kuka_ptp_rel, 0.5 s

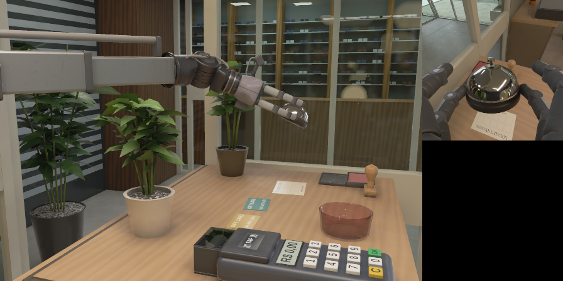R joints 30 148 185 -54 -42 152, 846 -615 216, 37 -84 -39, -91 -40 -1, 103, tips 18 -60 147, 18 59 147, -18 46 149, -18 -45 149. Torso joints 962. Camera -231 -789 320, 93 34 -17, 34 -94 -1

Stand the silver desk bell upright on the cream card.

PTP_REL {A1 -0.03, A2 -0.2, A3 -0.2, A4 0.18, A5 -0.12, A6 -0.12}
GRIP(103.3)
SET_torso({t1 -23.0})
